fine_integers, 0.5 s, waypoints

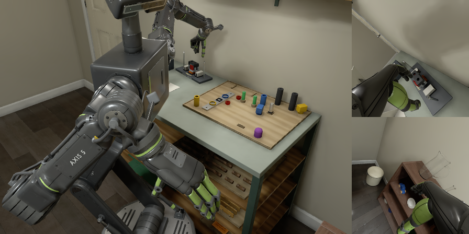R 313 -461 359, 0 0 -100, 100 0 0, 96, tips 15 -12 123, 21 106 124, 4 106 125, -13 107 122, -28 104 102. L 85 811 181, 1 0 -100, 64 -77 0, 61, tips 15 -7 125, 23 -84 126, 6 -83 125, -10 -41 66, -21 -39 60. Base. Camera 407 -826 801, -24 80 -55, 96 27 -1
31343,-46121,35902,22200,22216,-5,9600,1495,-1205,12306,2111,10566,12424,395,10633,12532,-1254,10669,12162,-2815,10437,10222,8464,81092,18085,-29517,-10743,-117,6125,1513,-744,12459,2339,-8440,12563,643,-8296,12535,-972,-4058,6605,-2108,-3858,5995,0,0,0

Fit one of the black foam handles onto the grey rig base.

31393,-46143,35868,22204,22224,14,9600,1492,-1201,12307,2112,10562,12425,393,10631,12533,-1256,10666,12164,-2816,10434,10224,18301,69652,17322,-31044,-5262,-140,4193,1513,-1968,12362,2341,-7478,12461,642,-7590,12528,-973,-4059,6624,-2108,-3959,5899,-1,1,0
